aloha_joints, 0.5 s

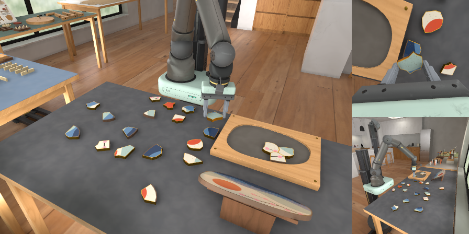R joints -33 23 10 111 -6 48 23, 390 310 860, 0 -1 -100, 40 -92 1, 58. Torso joints 412. Base. Camera 1115 514 1339, -74 -37 -56, -46 89 1
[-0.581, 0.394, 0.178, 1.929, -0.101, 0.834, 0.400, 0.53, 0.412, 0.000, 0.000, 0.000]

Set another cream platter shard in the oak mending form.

[-0.839, 0.613, 0.129, 1.556, -0.086, 0.980, 0.891, 0.44, 0.412, 0.000, 0.000, 0.000]
